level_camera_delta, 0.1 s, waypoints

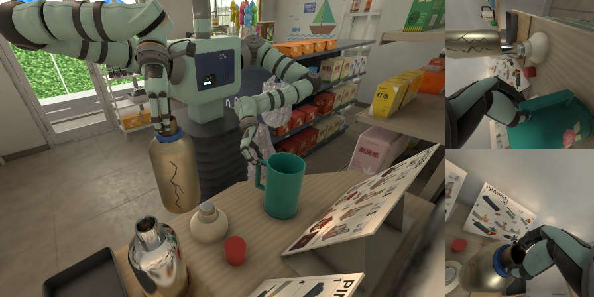R -124 173 392, 0 100 0, 9 0 -100, 33, tips 13 16 104, 18 62 105, 4 61 105. L 104 400 558, 55 70 -44, 62 0 78, 12, tips 12 -25 104, 18 -50 105, 3 -50 105. Base. Camera 559, -2 53 85, 100 4 0

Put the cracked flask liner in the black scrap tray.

R432524475500507501486t503531490i499480494m500489497 L500500500500500500488t504462480i498530481m501512494 B500501500
